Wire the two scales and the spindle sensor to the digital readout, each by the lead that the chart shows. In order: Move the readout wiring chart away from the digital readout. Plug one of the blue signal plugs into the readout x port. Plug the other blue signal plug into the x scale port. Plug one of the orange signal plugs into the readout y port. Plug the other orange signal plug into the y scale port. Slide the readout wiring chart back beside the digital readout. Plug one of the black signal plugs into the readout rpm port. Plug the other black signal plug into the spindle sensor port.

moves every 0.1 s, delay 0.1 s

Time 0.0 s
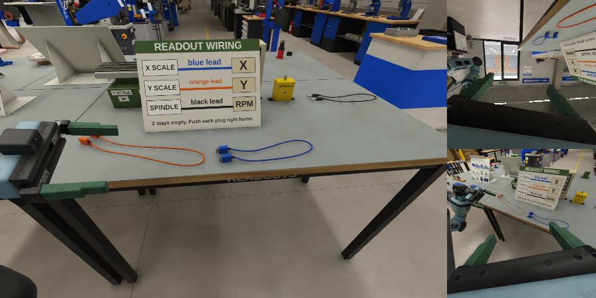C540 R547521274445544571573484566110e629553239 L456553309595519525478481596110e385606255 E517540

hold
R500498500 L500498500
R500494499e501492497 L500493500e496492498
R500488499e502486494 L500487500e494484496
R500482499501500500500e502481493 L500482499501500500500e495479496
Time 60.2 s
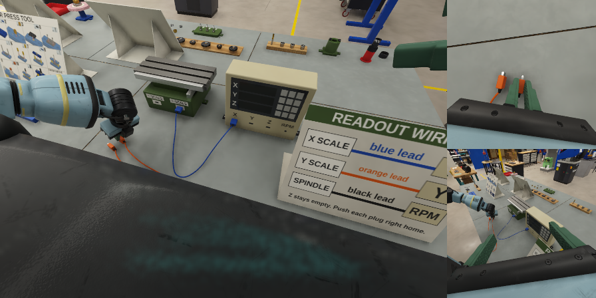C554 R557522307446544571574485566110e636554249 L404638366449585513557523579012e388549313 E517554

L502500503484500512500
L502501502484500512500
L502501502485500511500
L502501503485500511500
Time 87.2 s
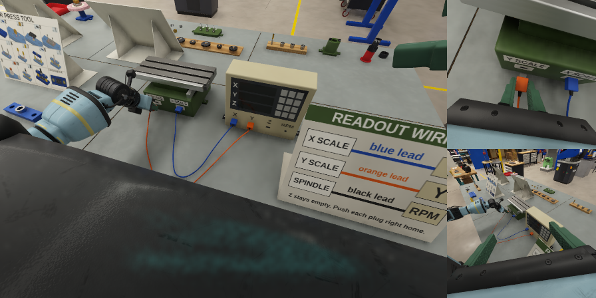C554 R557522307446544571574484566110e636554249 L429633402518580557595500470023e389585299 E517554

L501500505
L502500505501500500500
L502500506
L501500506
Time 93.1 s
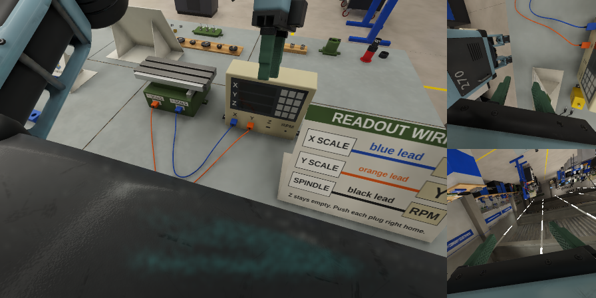C554 R651511298549515586413497550110e643566210 L529555333498589454549541577045e461513324 E517554

R469554493469484511500 L545498482492485494500e520508497
R467548485470483509500 L545497483492486494500e520507496
R465546480470481508500 L546499485492486494500e519512497
R466539475472480506500 L545498486493485493500e516512499
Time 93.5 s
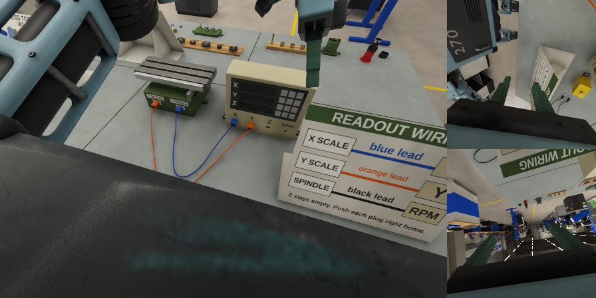C554 R637533292523558578404502526110e643562206 L549555325516582446535547581045e471517322 E518554

R468532471474480505500e502484484 L543497488494486493500
R473523473479482504500e501480480 L535498491496490495500
R480515477484486503500e501483482 L527499493498494497500
R488508485490491502500 L517498495
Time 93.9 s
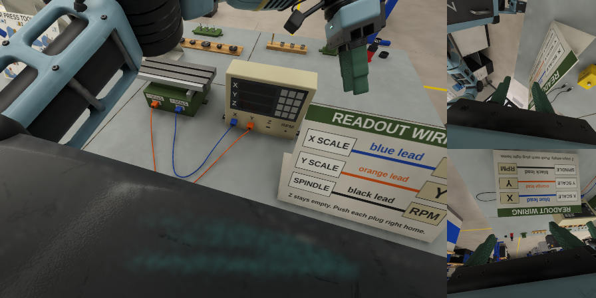C554 R625543281501581559400501500110e644555199 L565553321531577444526549583045e478520320 E518554

R494507493494495501500 L509503498
R498503498
hold
hold
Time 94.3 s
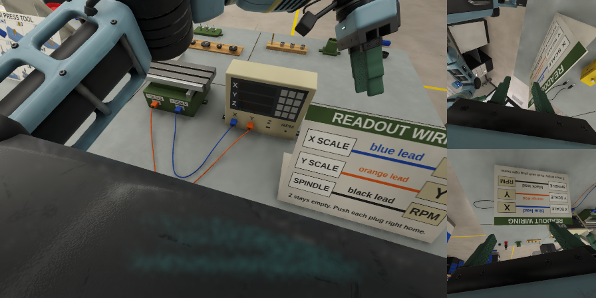C554 R623545279498584555400500496110e644555198 L567554320531577444526549583045e480520319 E517554

L500500500
hold
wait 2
R500500501
hold
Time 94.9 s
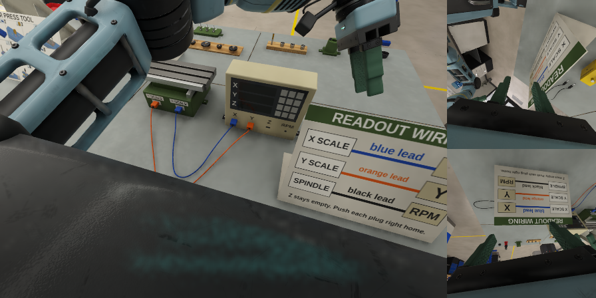C554 R624545279498584555400500496110e644554198 L567554320531577444526549583045e480520319 E517554

hold
hold
B503497500
B508490500
B515482500
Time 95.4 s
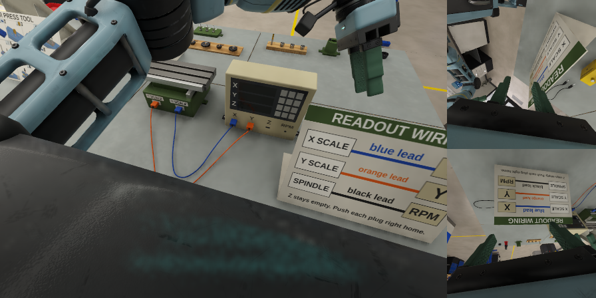C554 R624544279498584555400501496110e645554199 L567554320532577444526549583045e481520320 E518554

B520476500
B524471500
B526469500
B526469500
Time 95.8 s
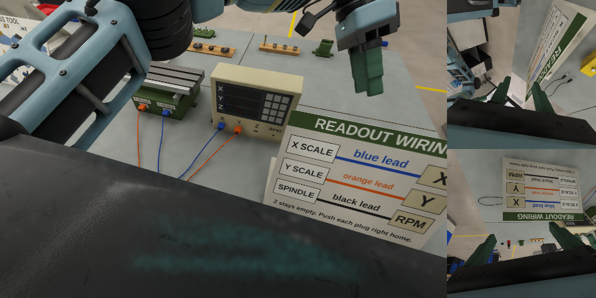C554 R624545279498584555400500496110e644554198 L567554320531577444526549583045e480520319 E517554

B524472500
B520477500
B514483500
B507491500
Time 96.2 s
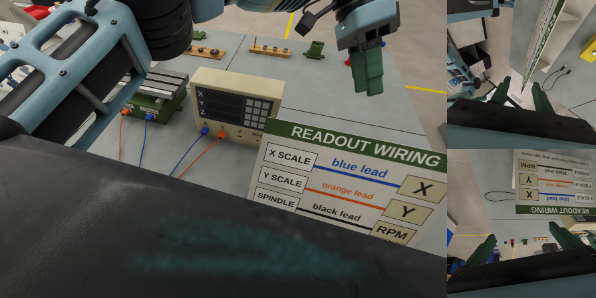C554 R623545279497584554400500496110e643554198 L567554320531577444526550583045e479520319 E517554

hold
hold
hold
hold
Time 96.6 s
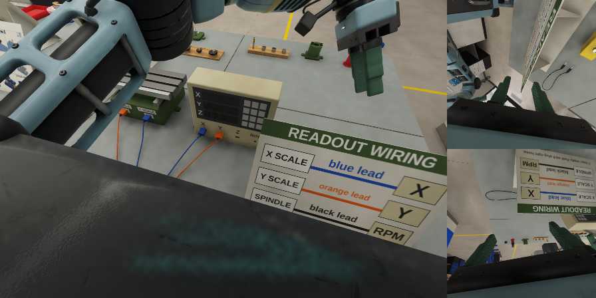C554 R624545279498584555400500496110e644554199 L567554320532577444526549583045e480520319 E518554

hold
hold
hold
hold
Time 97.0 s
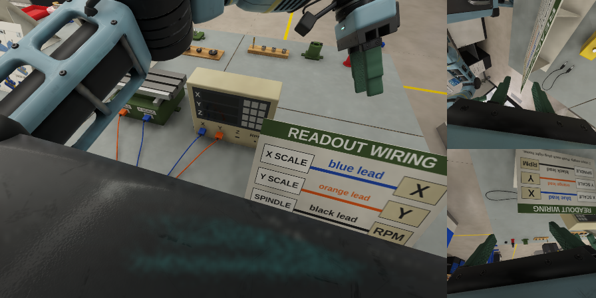C554 R624545279498584555400500496110e644554198 L567554320531577444526549583045e480520319 E517554

L500513500
L500527500
L499537500
L499538499
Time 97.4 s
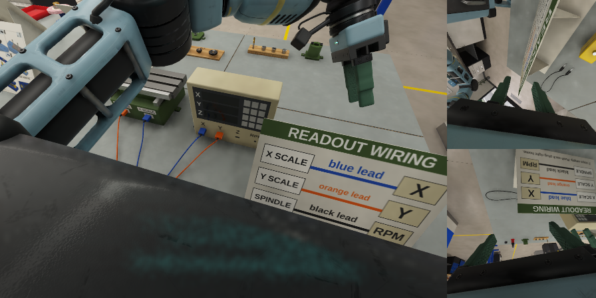C554 R624545279498584555400500496110e644554198 L567564320531577444526550583045e478525321 E517554

L499528499
L499512500
L500503500
hold
